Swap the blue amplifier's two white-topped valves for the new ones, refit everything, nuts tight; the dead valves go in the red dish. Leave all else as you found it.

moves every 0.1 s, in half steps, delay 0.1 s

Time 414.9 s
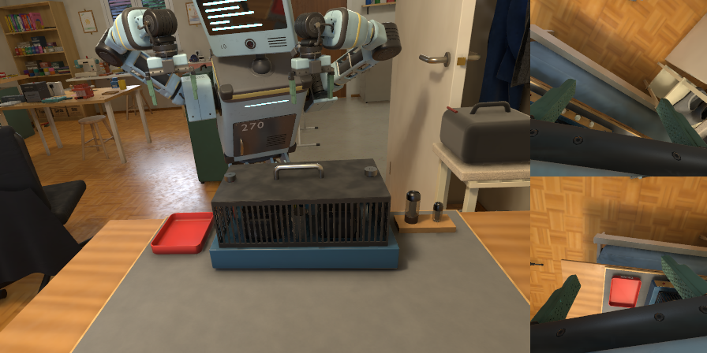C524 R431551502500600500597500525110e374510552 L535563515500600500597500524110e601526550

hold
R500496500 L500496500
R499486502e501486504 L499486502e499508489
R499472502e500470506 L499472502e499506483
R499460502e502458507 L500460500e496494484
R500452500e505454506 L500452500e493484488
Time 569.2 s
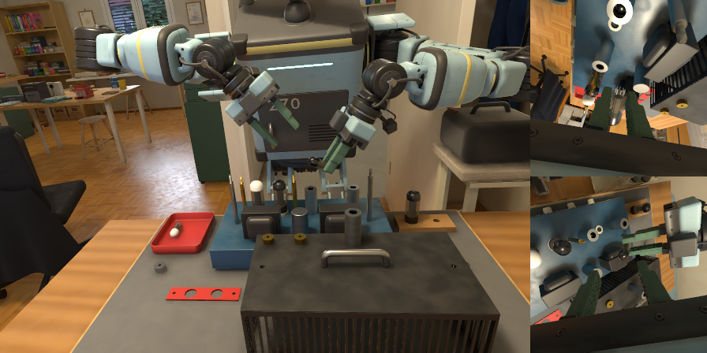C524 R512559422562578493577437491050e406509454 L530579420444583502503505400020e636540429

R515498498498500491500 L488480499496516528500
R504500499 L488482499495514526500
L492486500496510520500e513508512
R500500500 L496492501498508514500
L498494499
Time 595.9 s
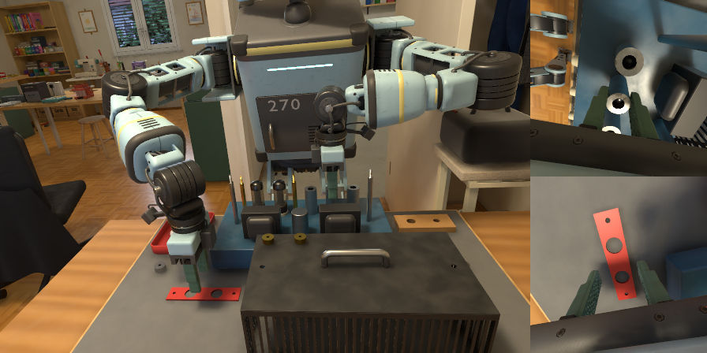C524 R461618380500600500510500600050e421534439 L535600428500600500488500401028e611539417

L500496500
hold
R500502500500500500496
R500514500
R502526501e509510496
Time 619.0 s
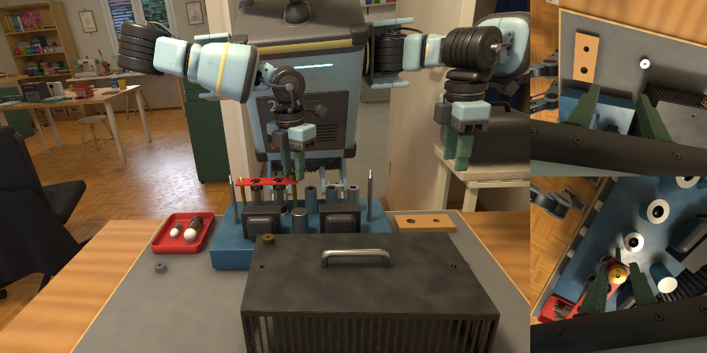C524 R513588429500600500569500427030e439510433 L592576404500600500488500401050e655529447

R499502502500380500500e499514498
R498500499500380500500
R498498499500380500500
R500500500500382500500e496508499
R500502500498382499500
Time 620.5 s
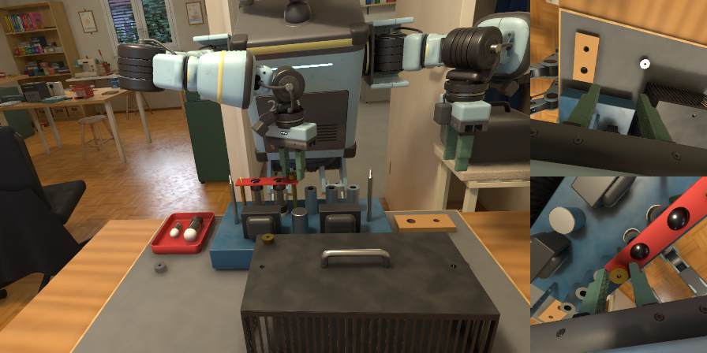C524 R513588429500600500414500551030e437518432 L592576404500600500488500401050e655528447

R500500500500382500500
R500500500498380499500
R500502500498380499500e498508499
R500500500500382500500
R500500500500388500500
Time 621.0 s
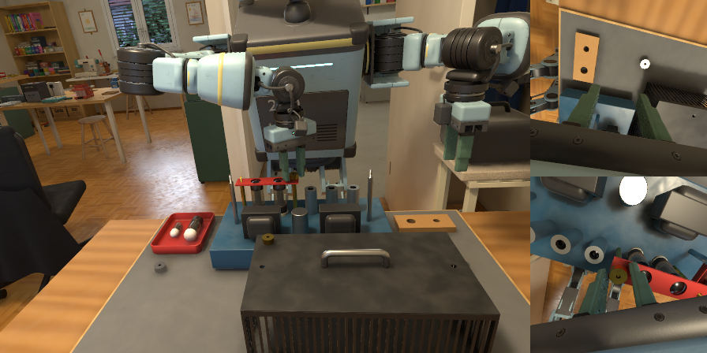C524 R513588429500600500416500446030e436520432 L592576404500600500488500401050e655528447

R502500501500430500500
R500500500500474500500
hold
R500500500500500500500
R500500500500508500471
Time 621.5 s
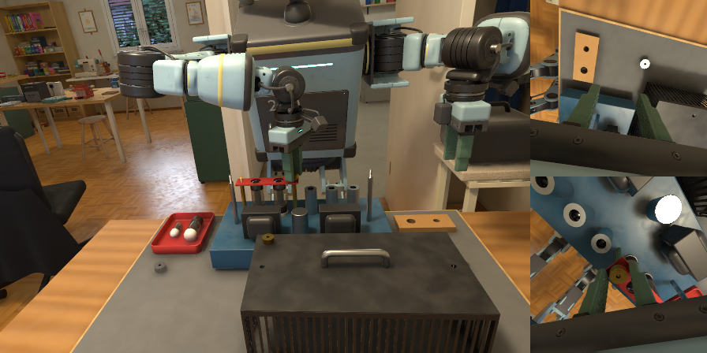C524 R513588429500600500445500416030e436521432 L592576404500600500488500401050e655528447

R500500500500548500500e502490501
R500500500500590500500
R500500500500610500500
R500500500500616500500e502492501
R500500500500616500500
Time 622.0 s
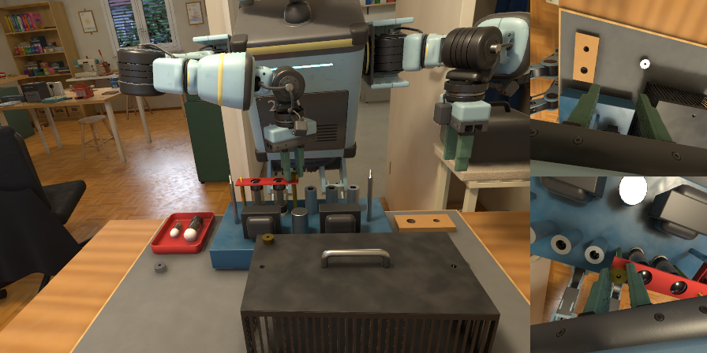C524 R513588429500600500406500466022e436520432 L592576404500600500488500401050e655528447

R500500500500616500500e502492501
R500500500500616500500
R500500500502616501500e502492501
R500500500502616501500
R500500500500616500500e502492501
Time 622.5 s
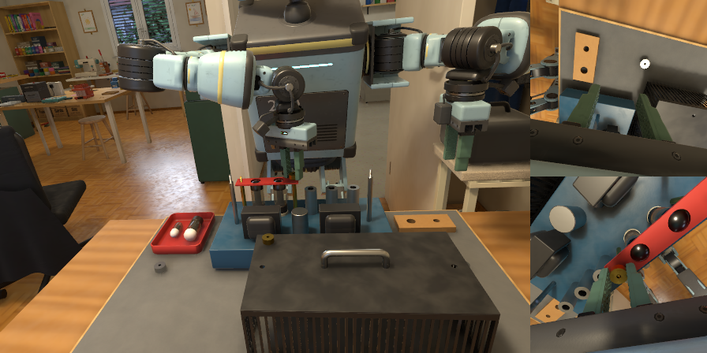C524 R513588429500600500426500567022e437518432 L592576404500600500488500401050e655528447

R500500500500616500500
R502500501500616500500e502488501
R502500499502616501500
R502500499502614501500e502488501
R501500498500614500500
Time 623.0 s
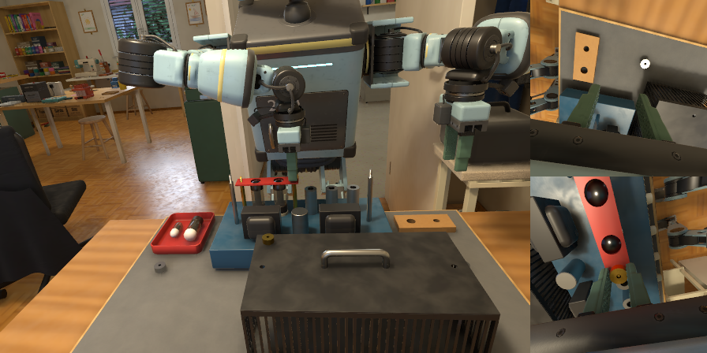C524 R513588430500600500522500597022e438516432 L592576404500600500488500401050e655528447

R501500498500616500500
R501500498500616500500e504490501
R501500498500618500500
R501500498500616500500e499486502
R501500498500616500500
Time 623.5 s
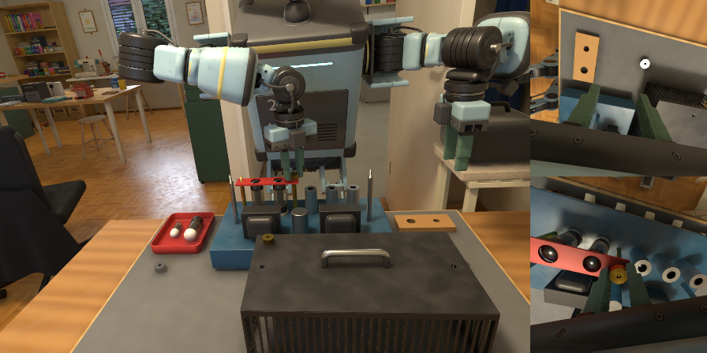C524 R513588430500600500596500527022e438514433 L592576404500600500488500401050e655528447

R501500498500616500500
R501500498500618500500e504488501
R501500498500620500500
R501500498500622500500e503484503
R501500498500614500500
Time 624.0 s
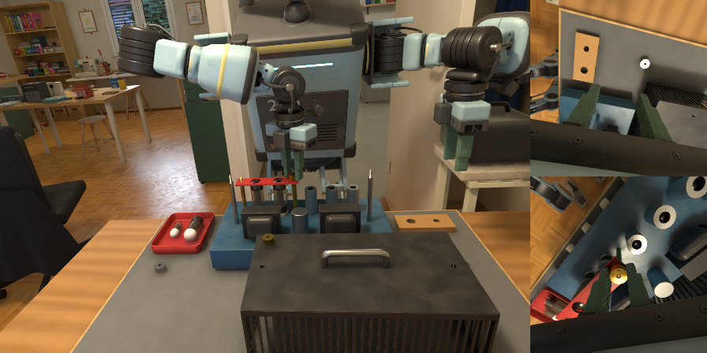C524 R513588430500600500569500427022e439511433 L592576404500600500488500401050e655528447

R501500498500572500500
hold
R501500498500504500500
hold
R501500498500498500510
R501500498500490500507
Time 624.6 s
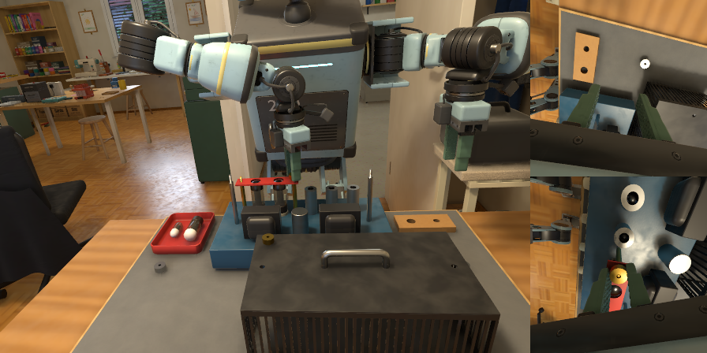C524 R513588430500600500532500405022e440509433 L592576404500600500488500401050e655528447

R500500500500476500500
R498500499500440500500e496500501
R498500499500402500500
R500500500500384500500
R502500501500380500500e499512498
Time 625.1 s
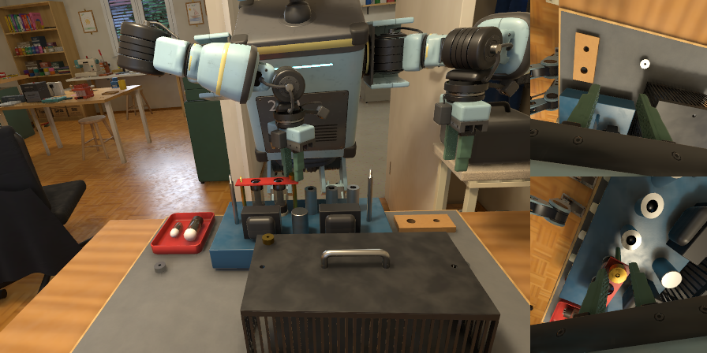C524 R513588429500600500568500427029e439510433 L592576404500600500488500401050e655528447

R499500502500380500500
R499500502500380500500
R500500500500380500500e496508499
R501500498500380500500
R500500500500380500500
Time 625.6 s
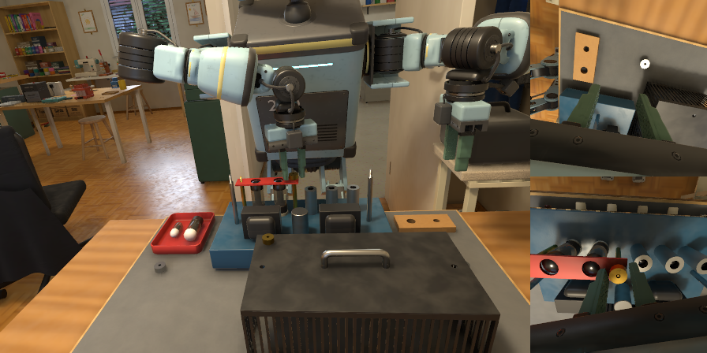C524 R513588430500600500596500528029e438514433 L592576404500600500488500401050e655528447

R500502500500380500500e496508499
R500500500498382499500
R500500500498380499500
R500500500500380500500e496512499
R500500500500380500500
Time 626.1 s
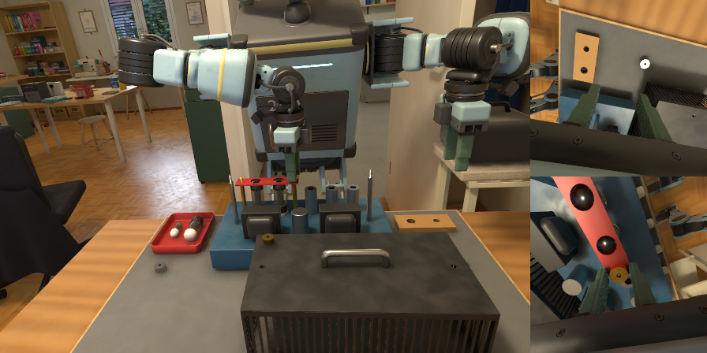C524 R513588429500600500518500598029e437516432 L592576404500600500488500401050e655528447

R500500500500380500500e498506499
R500500500500380500500
R500500500498380499500e500502500
R500500500498380499500
R500500500498380501500
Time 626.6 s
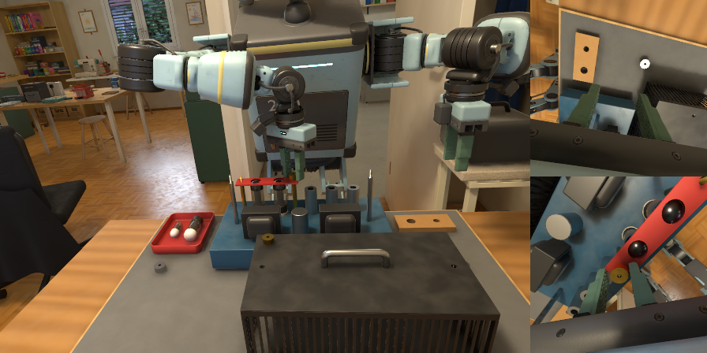C524 R513588429500600500420500560029e437518432 L592576404500600500488500401050e655528447

R500500500500380500500e498506499
R500500500500380500500
R500500500500380500500
R499500502500382500500e500504500
R500500500500388500500
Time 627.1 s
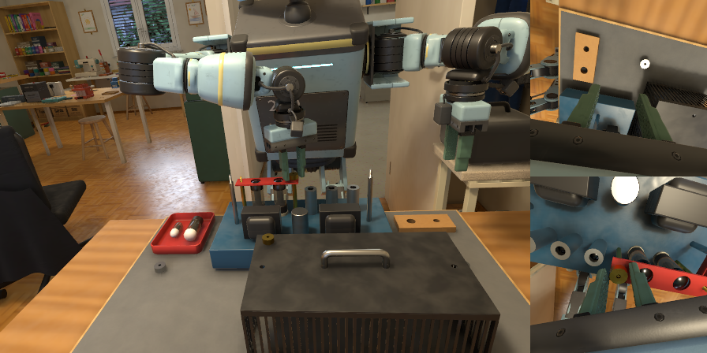C524 R513588429500600500410500456029e437521432 L592576404500600500488500401050e655528447

R500500500500428500500
hold
hold
hold
R500500500500548500471
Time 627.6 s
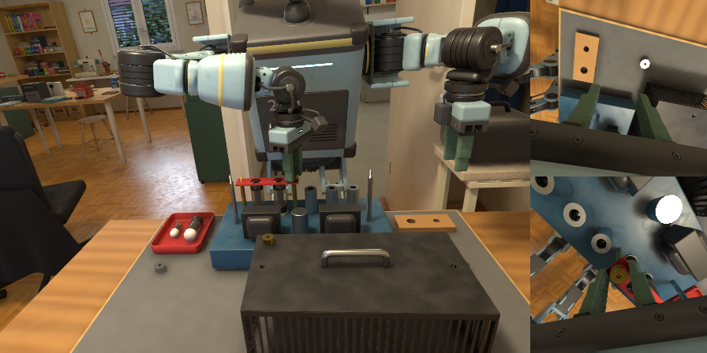C524 R513588430500600500445500416029e437521432 L592576404500600500488500401050e655528447

R500500500500594500500e502492501
R500500500500614500500
R500500500500614500500
R500500500500616500500e502492501
R500500500500614500500
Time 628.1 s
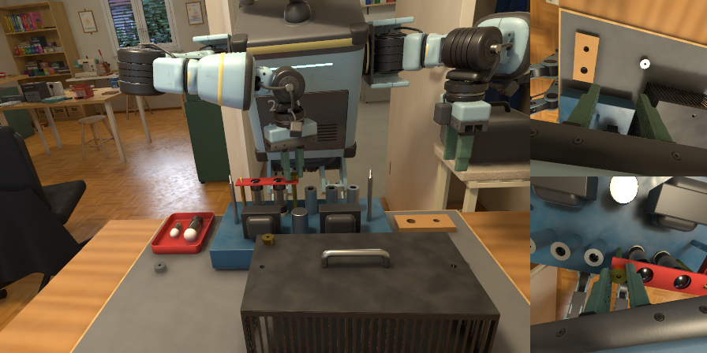C524 R513588429500600500403500477020e436520432 L592576404500600500488500401050e655528447

R500500500500616500500e502490501
R500500500500616500500
R500500500500616500500e502490501
R500500500500616500500
R500500500502616501500
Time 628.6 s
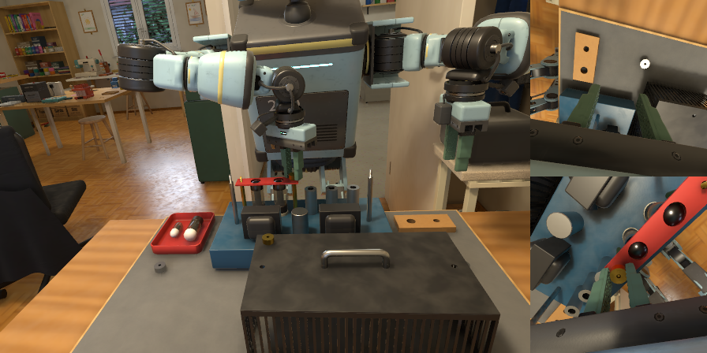C524 R513588430500600500433500574020e437518432 L592576404500600500488500401050e655528447

R500500500502618501500e502492501
R500500500500616500500
R501500498500616500500e504488501
R501500498500616500500
R501500498500616500500
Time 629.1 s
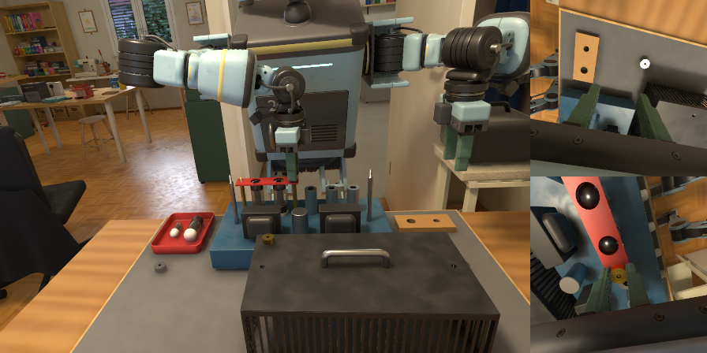C524 R513588430500600500533500594020e438516432 L592576404500600500488500401050e655528447

R501500498500614500500e504488501
R501500498500614500500
R501500498500616500500
R501500498501616498500e501488502
R501500498500616500500
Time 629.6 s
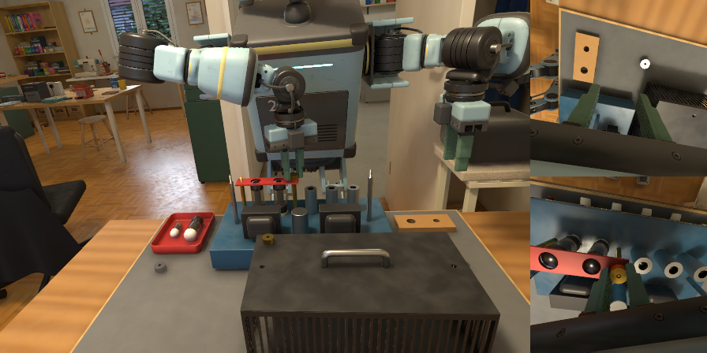C524 R513588430500600500599500517020e438514432 L592576404500600500488500401050e655529447

R501500498500620500500
R501500498500620500500e504488501
R501500498500622500500
R501500498500614500500e503484503
R501500498500572500500
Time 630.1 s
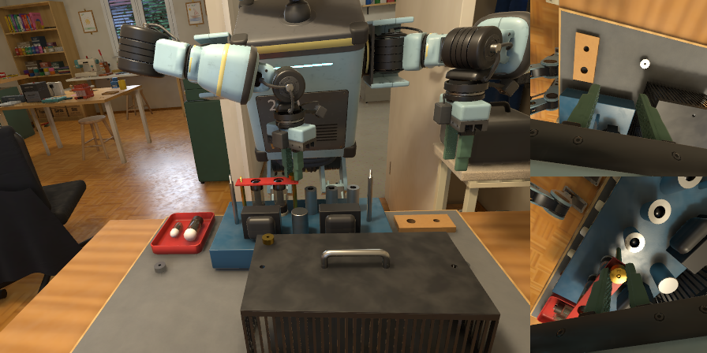C524 R513588430500600500560500420020e439510433 L592576404500600500488500401050e655528447

R501500498500526500500
hold
hold
R501500498500490500510
R501500498500476500509
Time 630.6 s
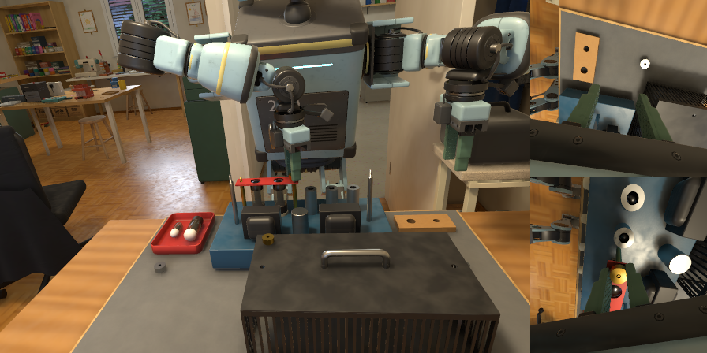C524 R513588430500600500532500405020e440509433 L592576404500600500488500401050e655529447

R500500500500438500500
R500500500500402500500e496508499
R499500502500384500500
R499500502500382500500
R500500500500380500500e496508499
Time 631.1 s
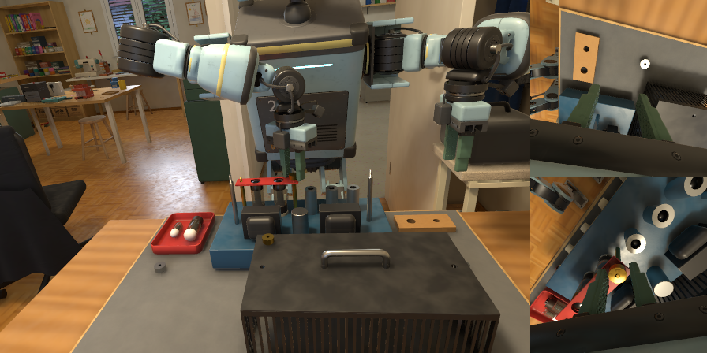C524 R513588429500600500576500435029e439511433 L592576404500600500488500401050e655529447

R498500499500380500500
R500500500500380500500
R500502500500380500500e501512498
R501500498498380499500
R500500500498380499500
